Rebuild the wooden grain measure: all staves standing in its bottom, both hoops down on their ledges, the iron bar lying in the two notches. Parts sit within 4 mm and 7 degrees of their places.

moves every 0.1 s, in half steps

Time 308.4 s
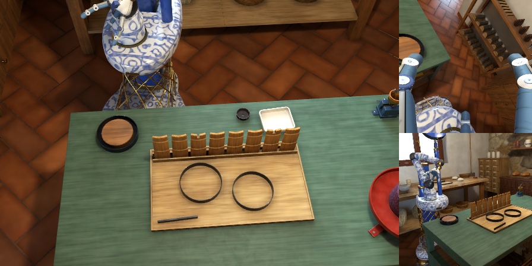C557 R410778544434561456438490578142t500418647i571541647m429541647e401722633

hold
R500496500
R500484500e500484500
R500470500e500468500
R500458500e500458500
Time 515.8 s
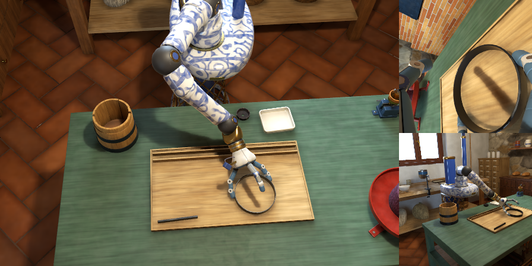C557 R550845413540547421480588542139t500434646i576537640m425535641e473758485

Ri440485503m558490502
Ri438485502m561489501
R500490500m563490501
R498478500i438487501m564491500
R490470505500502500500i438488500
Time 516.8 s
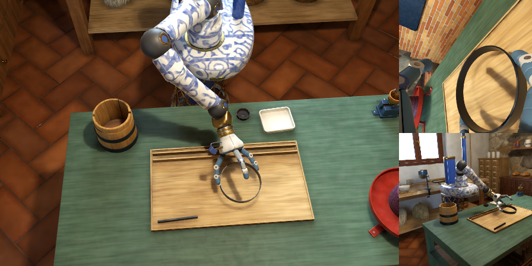C557 R534833421531547418484588545141t500434646i576538641m426540642e464745491

R400460549500514500500e437450558
R398460549500512500500i434492499m566492498e438450566
R398460549500512500500i433492499e440450574
R398460549500512500500e447450579
R398460549500514500500i432493499m566489499e451450585
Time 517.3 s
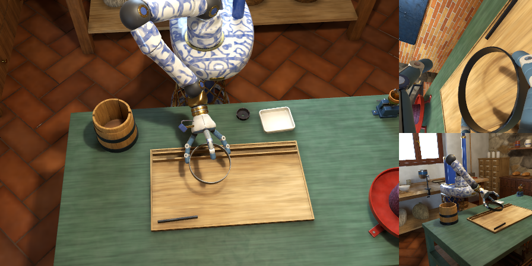C557 R507823434522547415489588546142t500434646i576539641m426543641e448732509

R398460547500514500500i432493499e456452592
R396462549500512498500i431494498e462452598
R396462549500512498500e471454601
R398464549500514500500i432492498
R398466549500514500500i432492498m567488499
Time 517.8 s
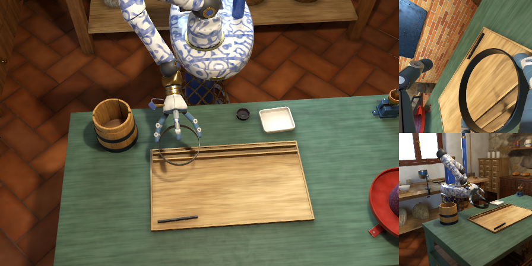C557 R479813447511548413496588547142t500434646i574544641m425544641e439719535

R398468549500512500500
R398472551498512500500
R398476553498514500500i432490498
R396478553500514500500
R396484553500514500500
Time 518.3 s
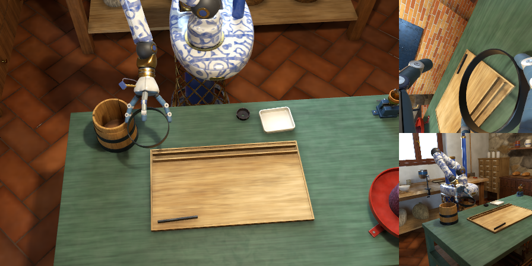C557 R451806461501548412501588548142t500434646i574545641m425544641e437714565

R396490555500514500500i433489498e498526611
R399496559500516500500
R401502559500516500500e499548602
R412510554500514500500i433488499e498556591
R426516549498512500500e500548568
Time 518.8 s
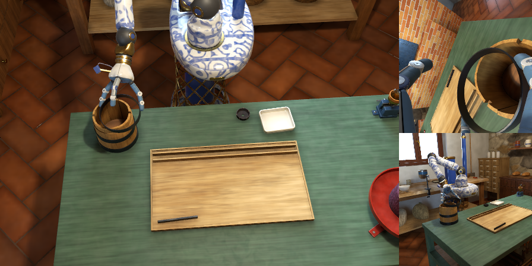C557 R424807477489548413508588547142t500434646i574544641m425544641e437725593

R447518535500510500500e502532540
R466516523500508500500e500520522
R483508514m567488499e501506508
Ri434488499e502496500
R498500500502502500500e502496496
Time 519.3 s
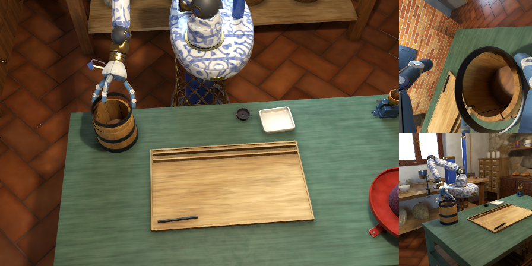C557 R418809481485547413509588546142t500434646i575544641m425544641e437730600

Re502496496
R500500500
Ri434488499
hold
R500498498500500500500
R499496494498500500500
R499496492496500500500
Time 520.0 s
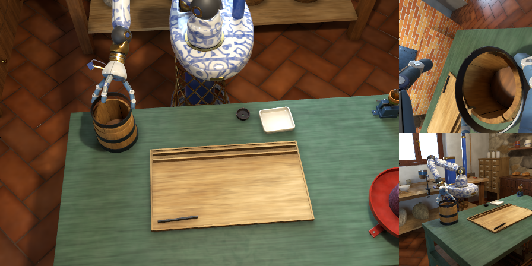C557 R418809480485546413509589545142t500434646i575544641m425544641e437730599

R499498492496500500500
R499502494496500500500
R500506496
R500510498502500500500
R500510496
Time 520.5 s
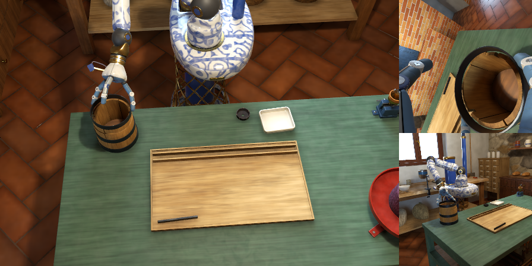C557 R417810479484544412508590544142t500434646i575543641m425544641e435733599

R502508496504500500500i434488499m566487499
R502506498
R500506498502500498500i434488499
Rm566488499
hold
hold
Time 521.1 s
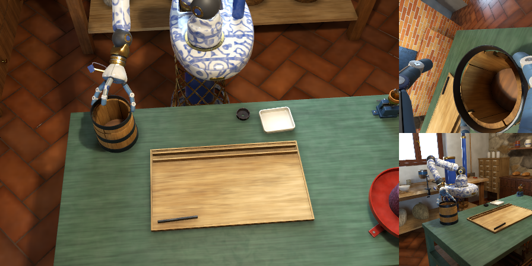C557 R418811479484546413509589545142t500434646i575541641m425542641e435731597

Ri433490499
R500502500i433491499m567489499
R500498498
R500494498
R500490498m567489499
R500486500i433491498
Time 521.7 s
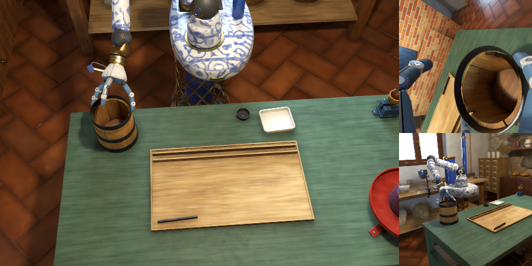C557 R417810479484546412509589545142t500434646i575542641m425543641e435731597

R500486502
hold
R502494500
Ri433491498
hold
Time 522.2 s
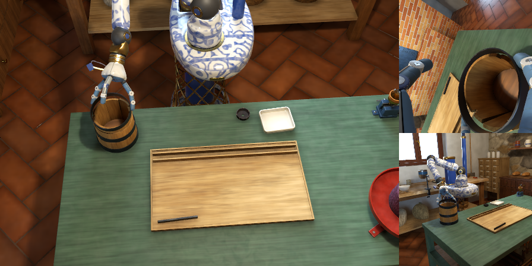C557 R417808479484546412509589545142t500434646i575543641m425544641e436730598

hold
hold
R500500502498500500500
R502500504494500501500
R503500506490500501500
R503500506488500501500
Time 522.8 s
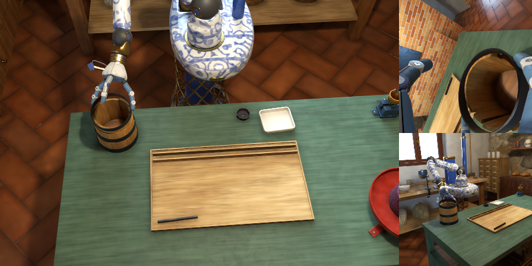C557 R418809479484541410508591540142t500434646i574543641m425544641e436734601

R503500506488500503500
R503498506488500503500
R503498508488500501500
R503498508488500501500
R503500506488500501500e504546528
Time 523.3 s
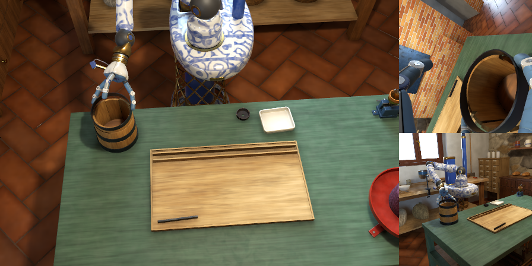C557 R418808481483531406506595530142t500434646i574544641m425544641e436745608

R502502504488500501500
R502506504i433489499
R502508502
R502510496i433488499
R499508494502500500500i433488499
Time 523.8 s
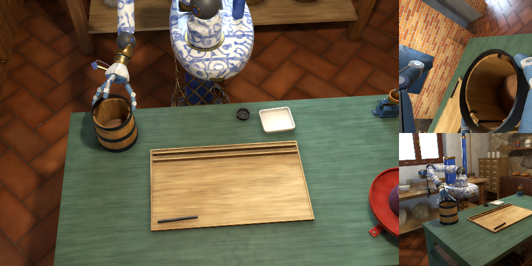C557 R418810481482527405506596527142t500434646i575544641m425543641e436752611

R500508498m567488499
R500508496502500500500i434488499
hold
R500506496
Ri434488499
R500500498
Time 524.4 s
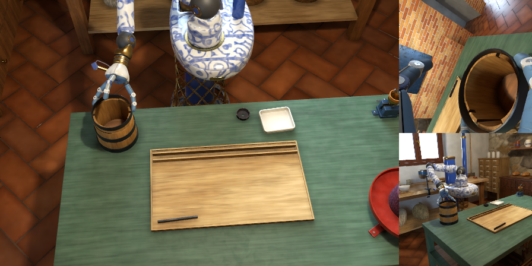C557 R418810481483529406506596529142t500434646i575544641m425543641e436750610

Ri434488499
Rm567489499
Ri434487499
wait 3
R500498496498500500500
R500494496
R500488496
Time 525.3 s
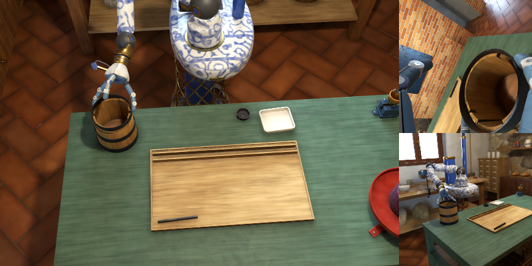C557 R418810481483529406506596528142t500434646i575544641m425544641e436750610

R500484498i435486499
R500486500
R500488502i435486500
hold
hold
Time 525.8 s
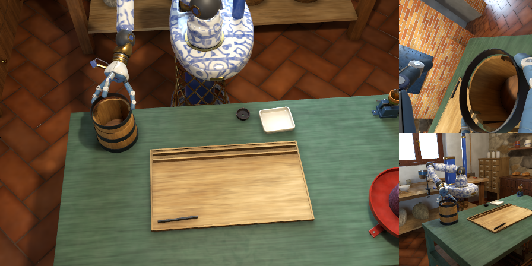C557 R418807481483528406506596528142t500434646i575544641m425544641e437748610

Ri435486500
hold
hold
Ri435485500
hold
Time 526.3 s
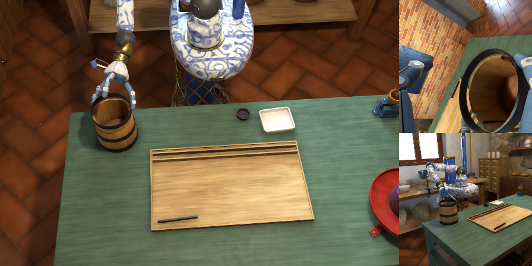C557 R418807481483528406506596528142t500434646i575544641m425544641e437749610

Rm566487499
hold
hold
hold
hold
hold
hold
hold
hold
hold
hold
Rm566486499
hold
hold
hold
hold
hold
hold
Ri435485500
hold
Rm565486500
hold
hold
hold
hold
Ri436485500
Rm565485500
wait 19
Rm565484500
hold
hold
hold
hold
hold
hold
Ri436484500
hold
hold
Ri436485500
hold
hold
hold
hold
Rm565485500
hold
hold
hold
hold
R502498500498500500500
R502500500496500502500
R502502502492500505500
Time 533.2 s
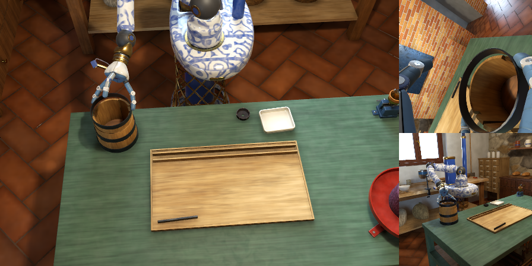C557 R418807481482527405505596527142t500434646i575543641m425543641e437750611

R500504502491500507500
R500502502491500507500
R502502502493500507500i435485500
R504504502491500507500
R502504502491500507500
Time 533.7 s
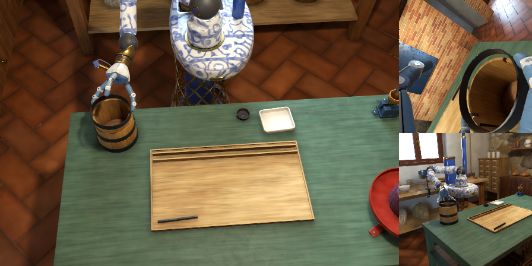C557 R419808481481518404499598519142t500434646i575543641m425543641e438761615

R502504504491500507500
R502504502491500507500
R502506502491500507500
R502506502491500507500
R502506500491500507500m565488499
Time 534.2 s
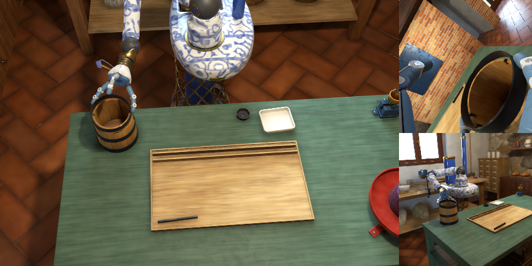C557 R419809482480509402493599511142t500434646i575543641m425541642e441773619

R502504500491500507500m565489499
R500506502491500507500
R500506502491500507500m566490498
R500506500491500509500m566491498e502518498
R500506500491500509500
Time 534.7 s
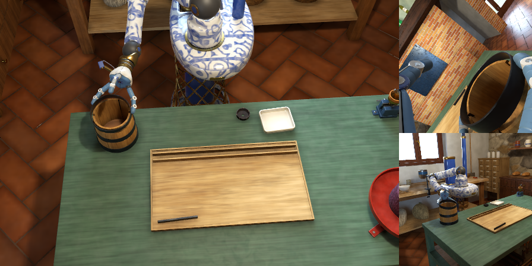C557 R420810483480500402488599503141t500434646i575543641m426537643e444782620

R500500498500500500500
Rm565494498
Rm566494498
Rm566495497
hold
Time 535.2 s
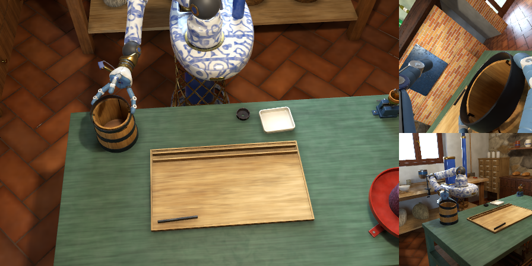C557 R420810483480501402489599503141t500434646i575543641m426537643e444781620

Rm567496497
Rm567497497
hold
Rm567498497
hold
R500500500
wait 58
R500496500498500500500
R500490500498500498500
R500486500498500498500m568498496
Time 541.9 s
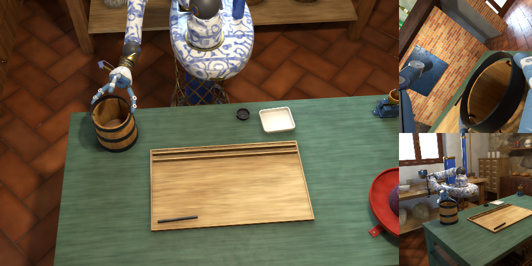C557 R420809483480500402490599502141t500434646i575543641m426538643e444781620

R498484500498500496500
R498484500496502496500i435485500
R500488500
R502492500498500498500
hold
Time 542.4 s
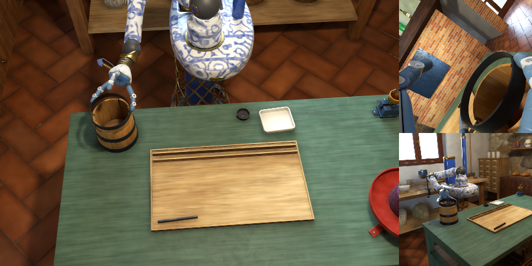C557 R419806483480499402492600500141t500434646i575543641m426538643e444780621

hold
R500500500
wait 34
Ri435486500
hold
hold
hold
hold
hold
hold
hold
hold
hold
R502502504
R503506510500500498500
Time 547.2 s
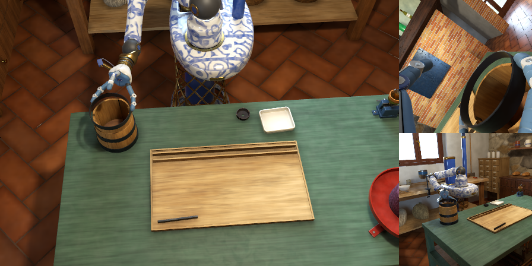C557 R420806483480499402493600500141t500434646i575543641m426538643e445780621

R503508512502500498500
R503508510504500498500
R500504504510502495500
R500502498518502494500
R499502494522500496500
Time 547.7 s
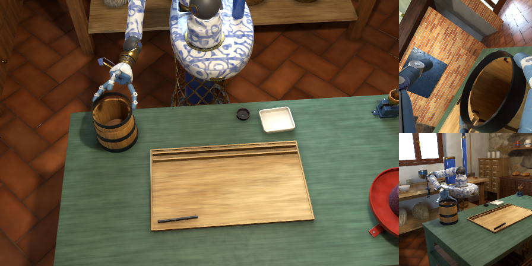C557 R420808485479507402496600508141t500434646i575543641m426538643e444775622

R497502492522500496500
R497500494522500496500
R497500494524500496500
R497500492524502496500
R497500492522502496500
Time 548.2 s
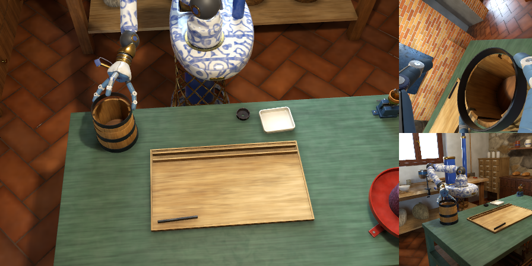C557 R420809483480527406500596528141t500434646i575543641m426537643e437749611

R497500492522500496500
R497500492524500494500
R497502492524502494500
R497502492522502496500
R497502494520500496500
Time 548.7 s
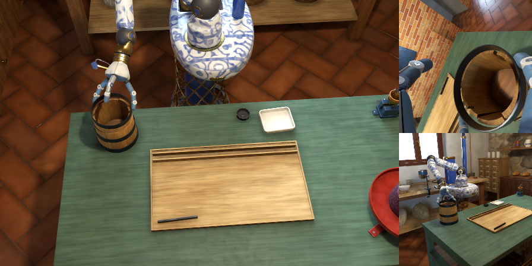C557 R419810481481546413505589546141t500434646i575543641m426538643e437729598

R499500494516500497500
R500500498510500499500
R500500500
hold
hold
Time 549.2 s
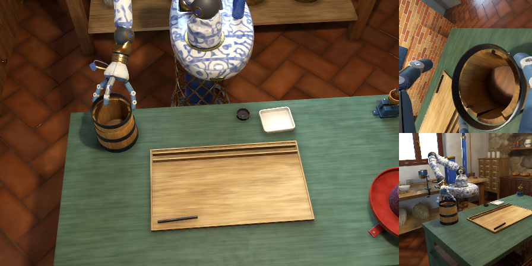C557 R419810480482552417506585552141t500434646i575543641m427538643e438723592

hold
hold
hold
hold
hold
hold
hold
hold
hold
Ri435487499
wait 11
R500498500498500500500
R502498502494500503500
R504498504490500503500
R505498506490500503500
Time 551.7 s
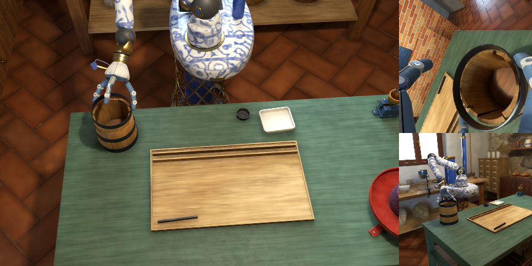C557 R419810481481547414504588547141t500434646i575543641m427538643e437726595

R505498506490500505500
R504500504490500505500
R504502502490500503500
R502504504492500503500m568498496
R502506504494500505500
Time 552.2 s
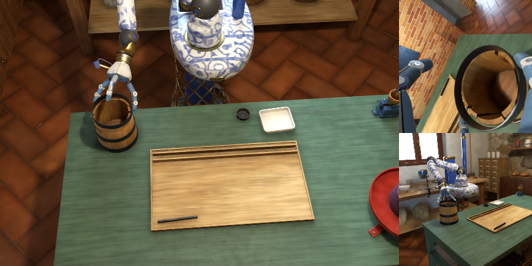C557 R420810482479539410501592540141t500434646i575543641m427538643e436734601

R502508502
R502504500498498502500
hold
hold
hold
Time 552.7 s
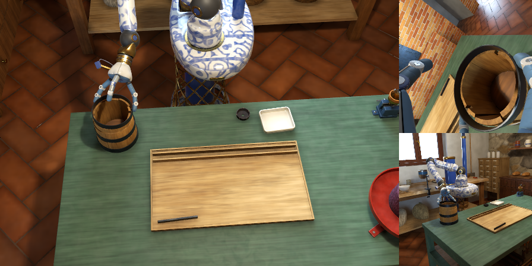C557 R420811482479537410499592538141t500434646i575543641m427538643e436737602

hold
hold
hold
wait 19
R500500498
R498500498498500500500
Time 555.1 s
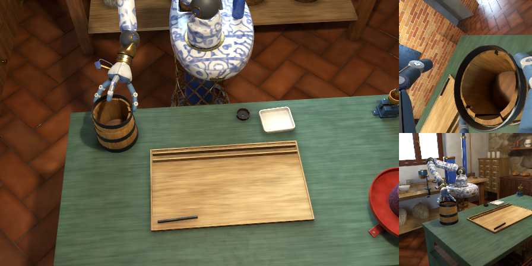C557 R420811482479537410499592539141t500434646i575543641m427538643e435737602

R498500496496500500500i434487499
R496500496496500498500
R496500496
R495500494496500500500e496504496
Re496504496
